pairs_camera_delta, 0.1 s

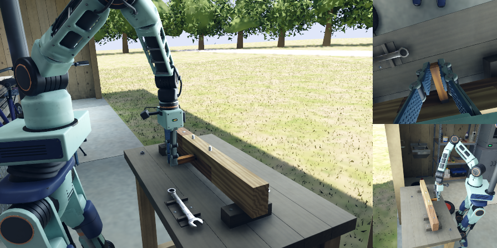R -49 121 976, 4 96 29, -40 -25 88, 18. Base. Camera 492, -4 -96 -29

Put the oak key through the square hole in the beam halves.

position x=+6 y=-1 z=+2 rotation rx=+0.1 ry=+0.2 rz=-0.2 grip=-18
